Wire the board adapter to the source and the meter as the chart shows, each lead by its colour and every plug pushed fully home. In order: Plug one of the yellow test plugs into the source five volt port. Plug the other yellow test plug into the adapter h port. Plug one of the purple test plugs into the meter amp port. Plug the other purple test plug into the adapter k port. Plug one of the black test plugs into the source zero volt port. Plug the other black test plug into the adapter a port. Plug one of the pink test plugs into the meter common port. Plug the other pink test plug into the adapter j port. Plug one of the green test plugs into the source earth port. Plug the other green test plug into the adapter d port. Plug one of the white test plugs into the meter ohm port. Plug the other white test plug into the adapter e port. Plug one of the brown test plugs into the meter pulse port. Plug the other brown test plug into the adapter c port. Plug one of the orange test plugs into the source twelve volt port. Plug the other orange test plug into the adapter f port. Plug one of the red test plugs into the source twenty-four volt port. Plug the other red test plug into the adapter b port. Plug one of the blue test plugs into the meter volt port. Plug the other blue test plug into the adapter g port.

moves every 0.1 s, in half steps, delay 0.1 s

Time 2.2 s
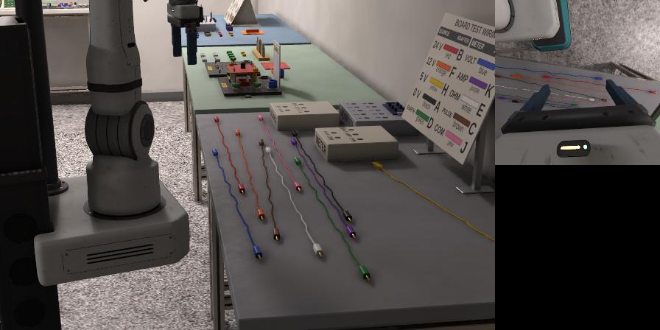C519 R457575681500600500464500593110e432492594

hold
B500500499
B499500495
B499500488
B498500480
R502500500 B498500471
B497500464
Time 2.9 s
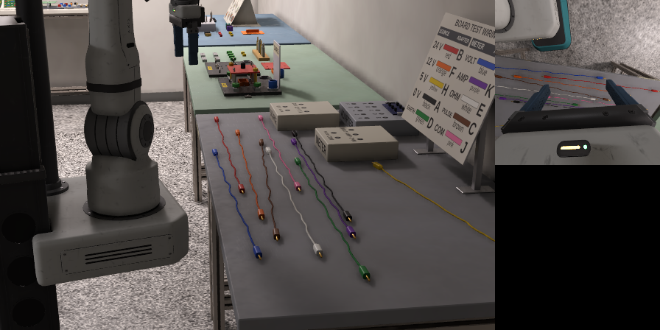C519 R458575680500600500466500594110e432492594

B496500456
B495500447
R500500498 B495500441
B494500432
B493501426
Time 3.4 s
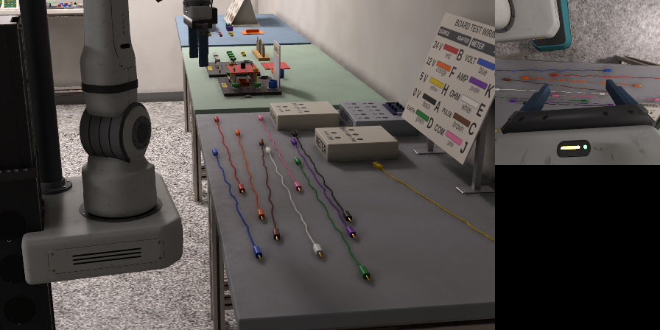C519 R467575673500600500477500597110e430492592

B493501420
B493501415
R504500498 B493502408
B492502401
B493501397
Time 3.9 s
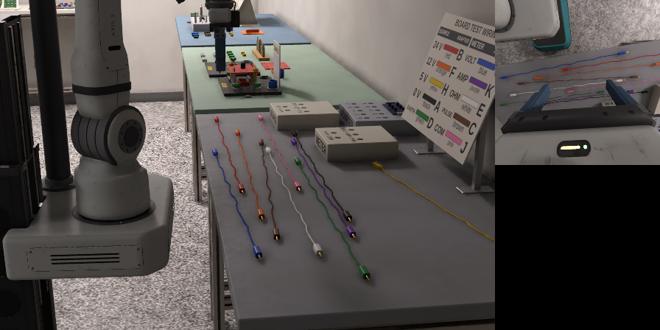C519 R480575661500600499498501600110e427492588

B492503391
R500500502500502500500 B491503388
B493501387
R506500492 B492502384
B488506384
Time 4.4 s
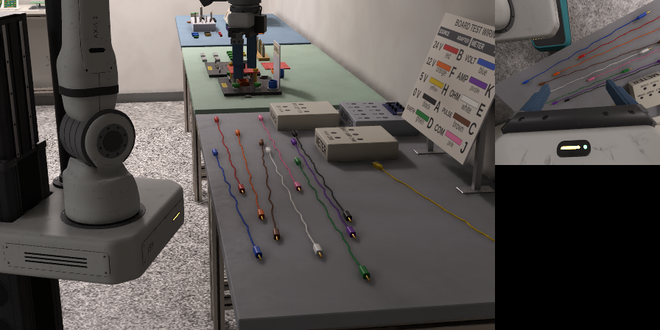C519 R495575636500600500527500596110e423492583

B490502389
B492499389
B489504388
B490503390
B493498394
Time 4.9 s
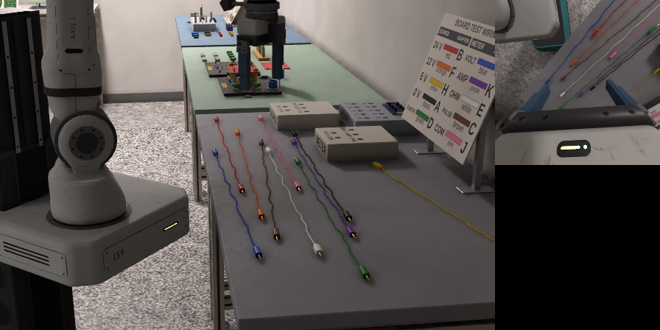C519 R501575612500600499558501582110e416492583

B491503389
B489504389
B493498401
B492499395
B490503394
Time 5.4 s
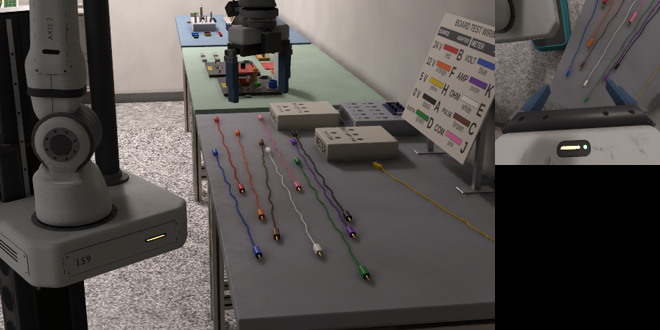C519 R498575579500600501580500559110e410492581

B494497401
B494497396
B491503401
B493499407
B494496411
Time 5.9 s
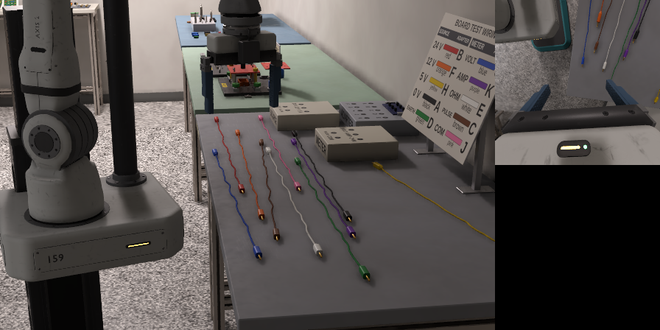C519 R491575559499600499594501534110e405492584

B491500412
B492499413
B494496419
B494498422
B494499426
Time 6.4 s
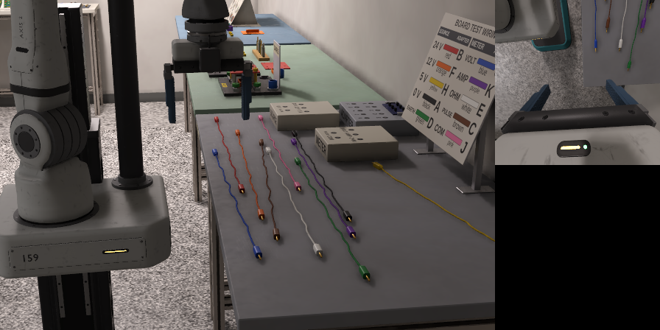C519 R477575540500600501599500512110e400492586

R504500506 B497496435
R492500492 B496498440
R504500504500498500500 B496499445
B498497454
B498497461
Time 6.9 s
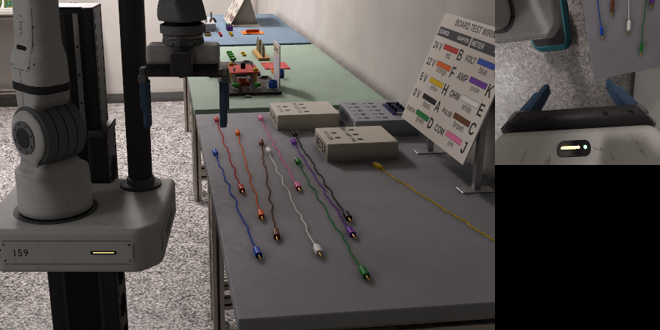C519 R468575532499600500600501497110e398492588

B498498467
B499497475
R498500498
R502500502 B496497488
B489497492
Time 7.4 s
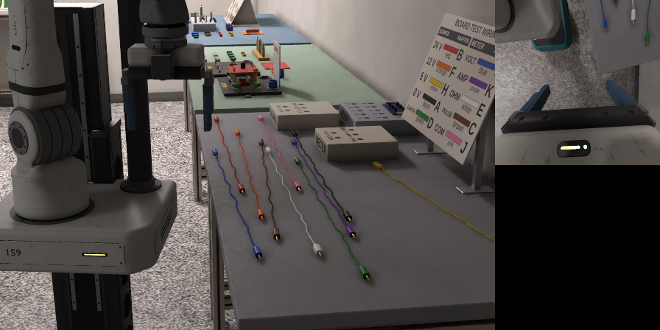C519 R463575528500600500600500492110e397492589

B481497493
B474498493
B467498492
R500500502 B460498492
B454499492
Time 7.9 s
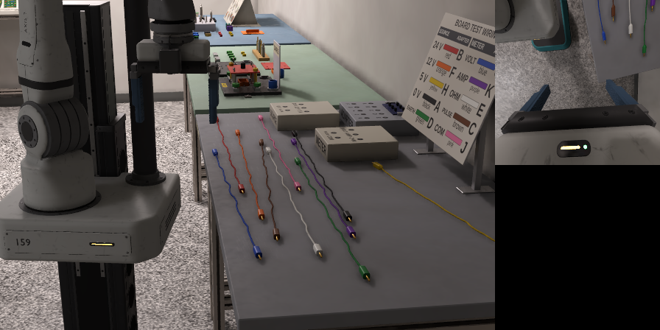C519 R465575543500600500600500492110e398492600

B450499492
B447499492
B446500492
B446500492
B447500492
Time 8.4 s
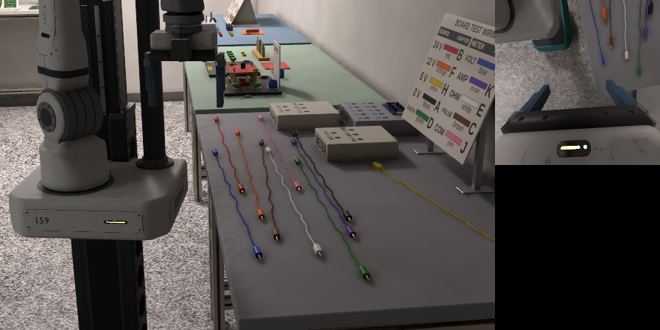C519 R467575570500600500600500492110e400492627

B450501492
B455501492
B461501492
B467501492
B474501492
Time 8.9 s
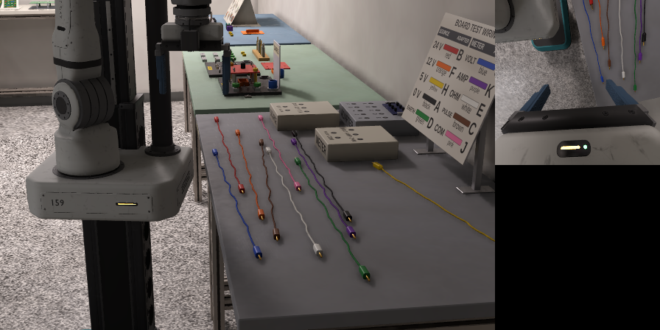C519 R469575594500600500600500492110e402492652

B482501493
B491501493
B497501500
B498502516
B496502538
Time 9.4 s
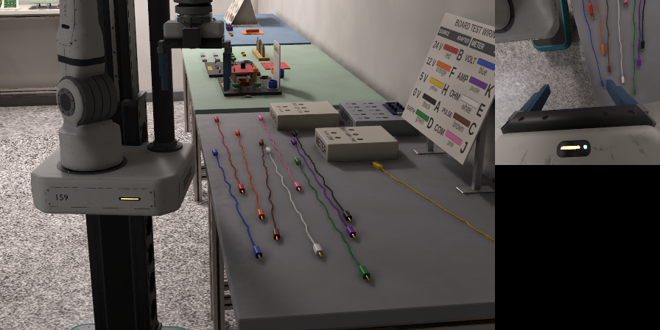C519 R469575600500600500600500492110e402492660

B495502561
R502500504 B495502575
B496502579
B497501573
B499502560
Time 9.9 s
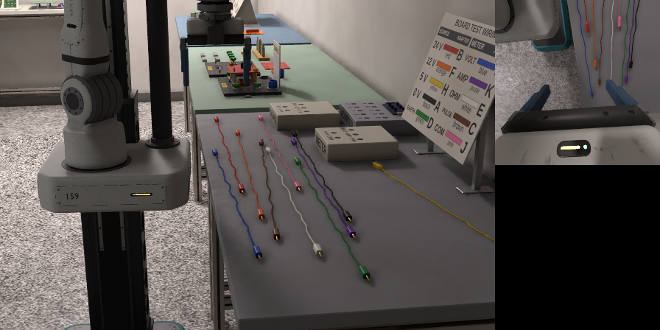C519 R480575615500600500600500507110e404492663

B501501539
B500500522
R496498498 B499500515
B498500513
B498500513
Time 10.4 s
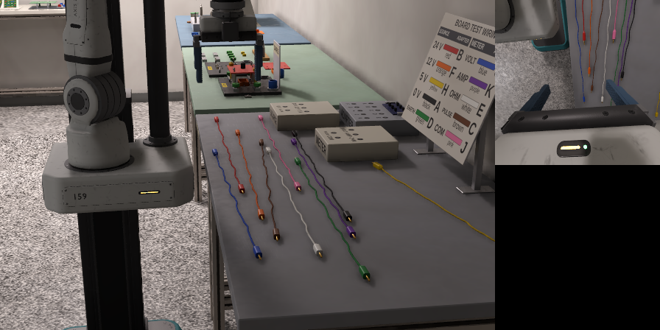C519 R485575621500600500599500515110e406492663

B498500513
B498500514
B499500516
B499500518
B499500520
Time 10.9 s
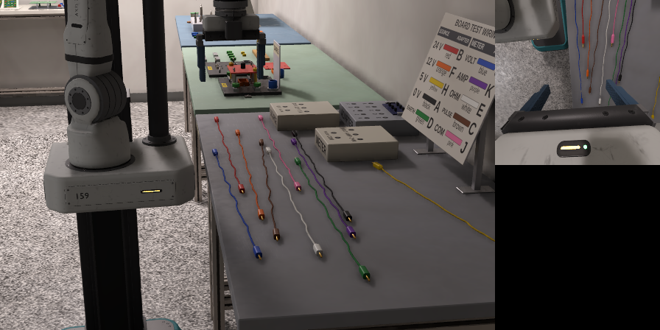C519 R486575624500600500598500517110e407492664

B499500522
B498500523
B498500524
B498500525
B498500526
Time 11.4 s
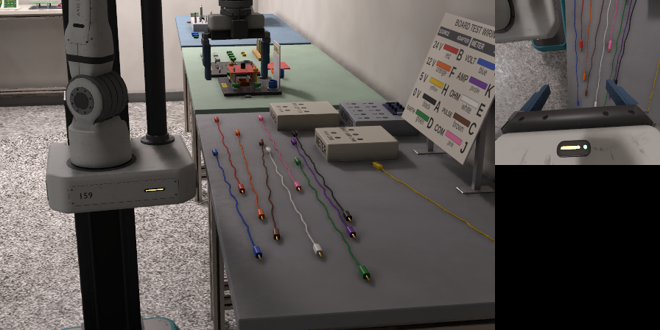C519 R489575629500600500597500522110e407492665

B498500527
B499500528
B499500529
B498500529
B498500530
